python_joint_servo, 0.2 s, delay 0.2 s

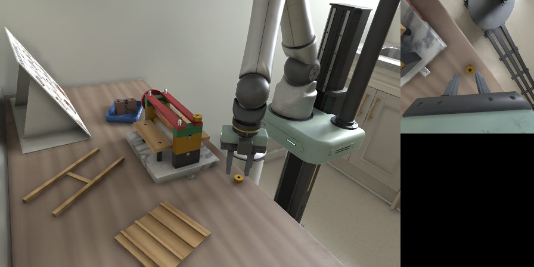R joints -2 28 28 123 -24 34 -9, 418 181 45, 0 0 -100, -83 55 0, 38. Torso joints 499. Base. Camera 851 637 506, -48 -72 -50, -86 51 8
arm.servo_j([-0.027, 0.494, 0.492, 2.145, -0.418, 0.589, -0.165])
arm.gripper.move(0.038)
torso.move(0.499)
base.move(0.000, 0.000, 0.000)

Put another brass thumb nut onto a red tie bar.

arm.servo_j([-0.064, 0.523, 0.454, 2.177, -0.455, 0.527, -0.121])
